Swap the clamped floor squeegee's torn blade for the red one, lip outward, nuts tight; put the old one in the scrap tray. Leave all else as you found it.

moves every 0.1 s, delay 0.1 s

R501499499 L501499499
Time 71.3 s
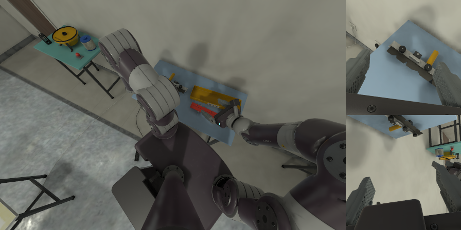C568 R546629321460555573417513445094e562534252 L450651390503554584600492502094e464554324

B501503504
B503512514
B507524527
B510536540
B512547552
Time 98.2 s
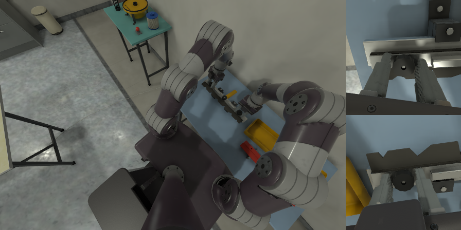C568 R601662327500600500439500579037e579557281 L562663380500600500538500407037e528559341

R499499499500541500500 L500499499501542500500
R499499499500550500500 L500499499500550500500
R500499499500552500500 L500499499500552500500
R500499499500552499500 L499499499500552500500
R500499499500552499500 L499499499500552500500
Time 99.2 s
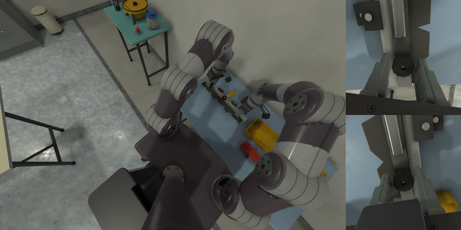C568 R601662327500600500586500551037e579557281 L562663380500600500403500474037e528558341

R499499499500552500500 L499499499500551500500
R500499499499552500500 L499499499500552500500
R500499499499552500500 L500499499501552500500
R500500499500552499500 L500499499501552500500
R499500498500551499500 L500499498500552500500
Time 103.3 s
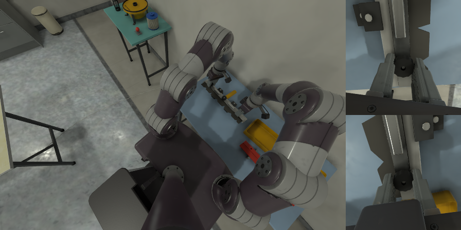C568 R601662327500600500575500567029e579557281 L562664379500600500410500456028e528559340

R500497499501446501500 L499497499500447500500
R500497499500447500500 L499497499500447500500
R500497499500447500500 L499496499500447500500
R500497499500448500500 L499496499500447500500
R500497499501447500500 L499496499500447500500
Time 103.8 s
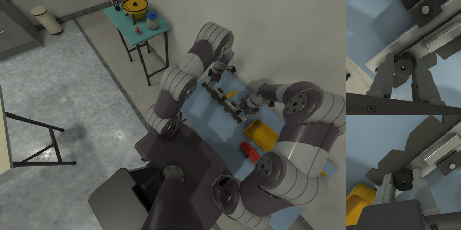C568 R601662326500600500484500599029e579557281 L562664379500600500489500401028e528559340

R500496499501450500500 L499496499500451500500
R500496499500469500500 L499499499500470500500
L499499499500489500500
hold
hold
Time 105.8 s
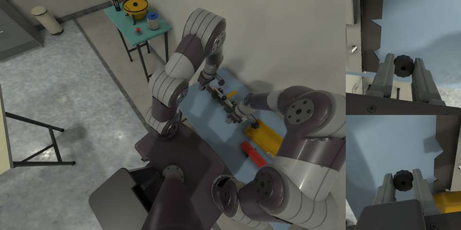C568 R582662313500600500582500558029e569548274 L545659368500600500413500451028e518548333

R498533497500538500500 L493529494500541500500
R500527499500528500500 L497530497500538500500
R500519499501517500500 L498529498500533500500
R499514499501508500500 L499521499500523500500
R499511498 L500515499501513500500
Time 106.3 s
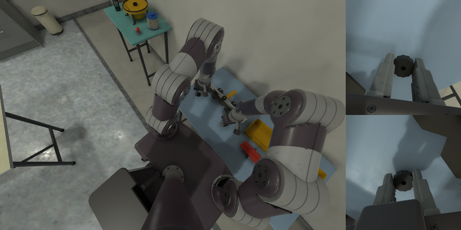C568 R581677312500600500600500509029e571557281 L542675365500600499402500518028e521555337

R500506498 L500512499501505500500
L500510499
L500505499
hold
hold
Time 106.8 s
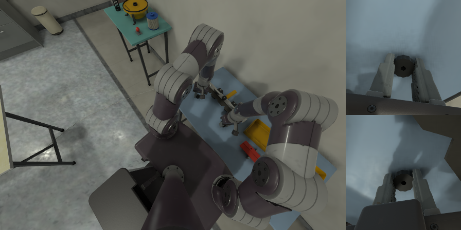C568 R581679312500600500600500508029e571560283 L542680365500600500403500525028e523560340

R500499499500500499513 L500500499500500500514
hold
R499500499500500500500
hold
R500497499 L499497499500501500500
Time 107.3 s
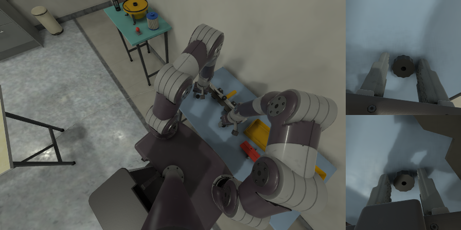C568 R581679312500600500600500508042e571560283 L542681365500600500403500525042e523560340

R500488499500502500500 L499488499500504500500
R500478500500507500500 L500479499500508500500
R500469500501520499500 L500475498500521500500
R501463499502533498500 L500473498500534500500
R503460499503539498500 L501473499500541500500
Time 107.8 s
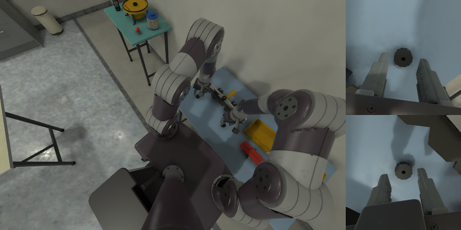C568 R581669312501600501599499486042e570553279 L542672365500600500412500548042e521555337

R506463498503540498500 L503475498500542500500
R512468496504541499500 L509478497500543500500
R520474494504541499500 L513482495500543500500
R528482491504541500500 L518486493500542500500
R534488490505541500500 L522490492500542500500
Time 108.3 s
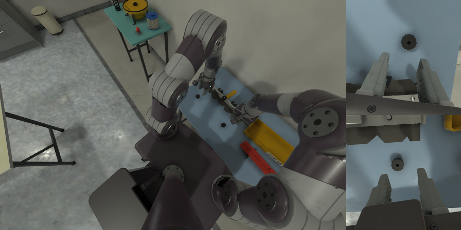C568 R588651311506600506562501422042e568542266 L546660364500600500473500596042e519548332

R538490489505541500500 L524493491500543500500
R539492488505540500500 L525494491500542500500
R540493487506541500500 L526494490500542500500
R540493487506540500500 L526493491500542500500
R541493488507540501500 L526493491500543499500
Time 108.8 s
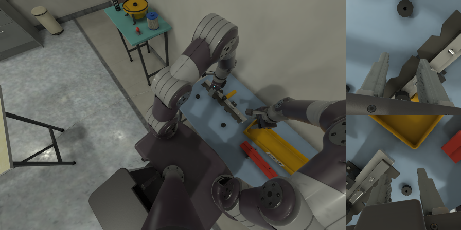C568 R609647305510599510489511401042e575540260 L560657360499600500551501586042e524548328

R540493488507540501500 L525494490500542499500
R539493488507539501500 L525494491500542499500
R536493489507535501500 L525494491500542500500
R528495492505527501500 L525495491500542500500
R518497494504518501500 L523496492500542499500
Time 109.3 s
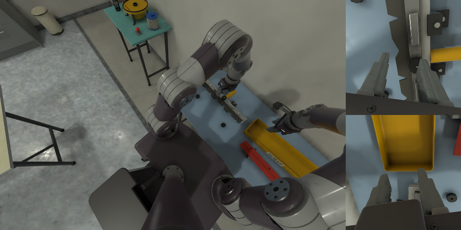C568 R630643299515598514428520434042e582541256 L574654355499600500597501523042e531550326

R508498497502509500500 L516500494500538499500
L509505496500535499500
R499499500 L504510498500532499500
L500513499500530500500
L499513500500522500500
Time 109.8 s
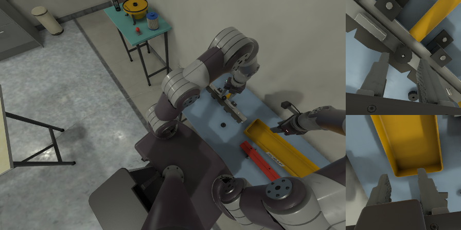C568 R634643298516598515420521443042e585541255 L581657353500600500590500456042e536554325

L499513500500513499500
R499499499 L499514500500507499500
L499513500
L499508500
hold
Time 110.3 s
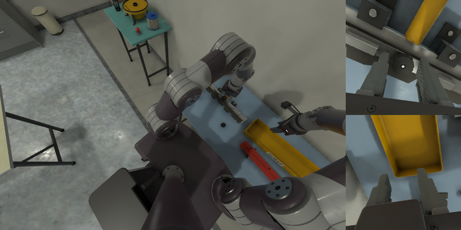C568 R633643298516598515420521443042e584541255 L581664353500600500580500440042e538558327

L499499499
hold
hold
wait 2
R498499500
hold
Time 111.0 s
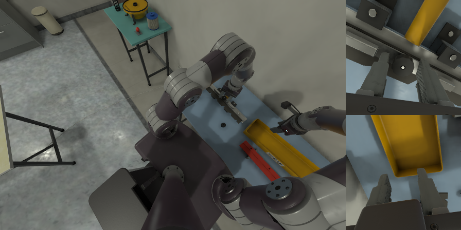C568 R633643298516598515420521443042e584541255 L581664353500600500580500441042e538558327

hold
hold
L499499500500500500476
L499499501500496500500
L499499501500476500500
L499499500500456500500
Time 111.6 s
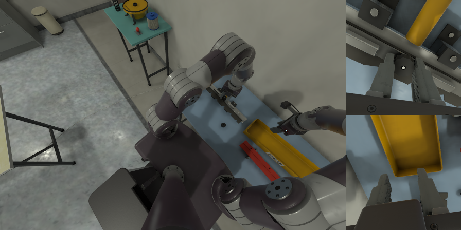C568 R633643298516598515420521443042e584541255 L581664354500600500582500442028e538559327

L499499500500447500500
L499499500500445500500
L499499500500444500500
L499499500500444500500
R499499500 L499499500500444500500
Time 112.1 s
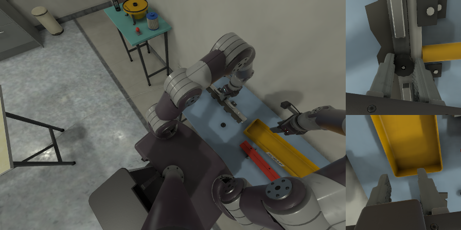C568 R633643298516598515420521443042e584541255 L581664354500600500591500542028e538558327

L499499500500445500500
L498499500500445500500
L498499500500444500500
L498499500500444500500
L498499500499445500500
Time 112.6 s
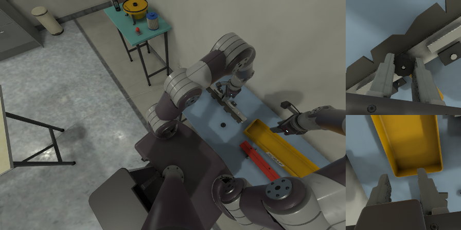C568 R633643298516598515420521443042e584541255 L581664354500600500509500600028e538558327

L498499500499445500500
L498499499499445500500
L498499499500444499500
L498499499500445499500
L498499499499446499500
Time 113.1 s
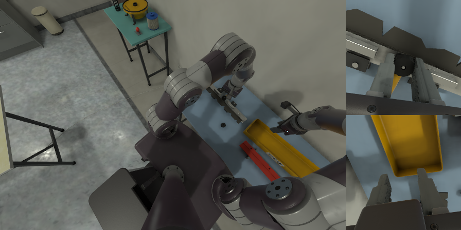C568 R633643298516598514420521443042e584541255 L581664354500600501418499557028e538558326

L499499499499445499500
L499499499499445499500
L499499499500445499500
L499499499500444499500
L499499499500445499500
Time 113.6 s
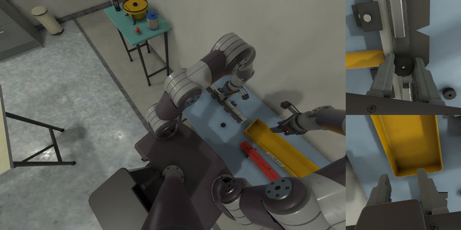C568 R633643298516598515420521443042e584541255 L581664354499600500409499458028e538559327

L499499499500444499500
L499499499500444499500
L499499499500445499500
L500499499500449500510
L500499499500468500509
